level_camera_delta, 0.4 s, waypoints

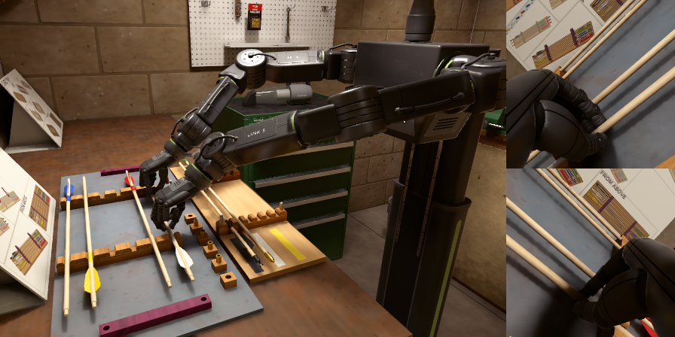R -262 410 864, -16 98 -7, -89 -17 -42, 0, tips 13 29 105, 14 45 106, 6 37 60, -8 34 54, -18 33 48. L -186 409 703, -16 98 -8, 89 17 42, 5, tips 13 -29 104, 20 -46 105, 5 -47 105, -8 -34 55, -18 -33 50. Base. Camera 445, 0 36 93, 100 -1 0

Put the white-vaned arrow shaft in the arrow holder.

R516457507t500505499i500498498m500500499r500500499l500500499 L516457507500500500495t500496500i499500499m500502499r500500498l501499498 B500500500
